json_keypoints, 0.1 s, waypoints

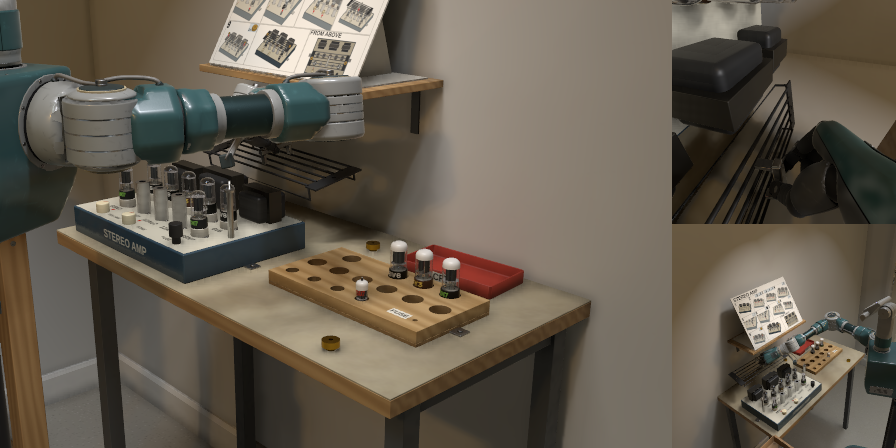R 716 -66 965, 79 -26 -55, 34 94 4, 0, tips 16 37 124, 16 59 126, 6 45 62, -10 42 57, -20 38 54. Base. Camera -825 -877 1361, 87 38 -31, 40 -92 1
{"arm": {"points": [621.1, -35.2, 1031.7, 712.5, -76.0, 964.8, 719.4, -57.0, 965.6], "thumb": [16.1, 36.7, 124.1], "index": [16.0, 58.6, 125.9], "middle": [6.4, 45.2, 62.4], "ring": [-10.4, 42.4, 57.0], "little": [-20.4, 38.4, 54.2]}, "base": [0.0, 0.0, 0.000]}

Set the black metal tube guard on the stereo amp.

{"arm": {"points": [615.2, -33.1, 1046.7, 706.8, -73.8, 979.9, 713.8, -54.4, 980.9], "thumb": [20.5, 72.8, 104.6], "index": [24.2, 19.3, 103.2], "middle": [6.3, 45.1, 62.2], "ring": [-9.8, 42.0, 56.1], "little": [-19.9, 39.0, 54.2]}, "base": [0.0, 0.6, 0.000]}
